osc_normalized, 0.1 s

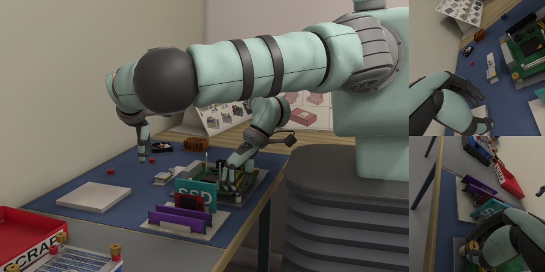R 289 22 37, -1 1 -100, 70 71 0, 7, tips 7 29 103, 20 47 104, 4 51 104. L 496 100 130, 0 0 -100, -35 94 0, 28, tips 13 -19 105, 20 -60 106, 6 -59 105. Base. Camera 82 979 449, 28 -92 -27, -96 -29 0

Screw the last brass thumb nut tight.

[0.000, 0.000, 0.000, 0.000, 0.000, 0.000, 0.81, 0.001, -0.007, 0.000, 0.001, 0.013, 0.000, 0.000, 0.007, -0.006, 0.000, 0.000, 0.000, 0.000, 0.000, 0.000, 0.31, 0.000, 0.000, 0.000, 0.000, 0.000, 0.000, 0.000, 0.000, 0.000, 0.000, 0.000, 0.000]
